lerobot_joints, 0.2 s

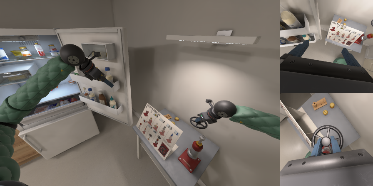R joints 70 70 -79 128 -116 67 39, 669 -304 1170, 40 16 -90, 37 -93 0, 29. L joints 49 64 -19 134 -99 93 20, 618 321 1438, 52 -28 -81, -56 -82 -8, 110. Torso joints 905. Base. Camera 150 17 1685, 83 16 -54, 19 -98 0
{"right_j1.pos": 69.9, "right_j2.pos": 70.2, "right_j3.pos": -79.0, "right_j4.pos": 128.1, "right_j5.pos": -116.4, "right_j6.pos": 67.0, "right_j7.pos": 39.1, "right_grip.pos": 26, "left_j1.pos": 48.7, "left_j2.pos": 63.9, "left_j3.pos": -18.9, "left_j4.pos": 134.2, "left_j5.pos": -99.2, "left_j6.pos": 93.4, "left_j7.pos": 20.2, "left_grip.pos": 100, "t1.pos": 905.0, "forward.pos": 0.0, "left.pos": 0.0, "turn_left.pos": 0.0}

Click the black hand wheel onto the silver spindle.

{"right_j1.pos": 71.6, "right_j2.pos": 74.8, "right_j3.pos": -77.7, "right_j4.pos": 133.5, "right_j5.pos": -111.4, "right_j6.pos": 66.0, "right_j7.pos": 33.0, "right_grip.pos": 1, "left_j1.pos": 48.8, "left_j2.pos": 63.8, "left_j3.pos": -18.9, "left_j4.pos": 134.2, "left_j5.pos": -99.2, "left_j6.pos": 93.5, "left_j7.pos": 20.2, "left_grip.pos": 100, "t1.pos": 904.1, "forward.pos": 0.0, "left.pos": 0.0, "turn_left.pos": 0.0}
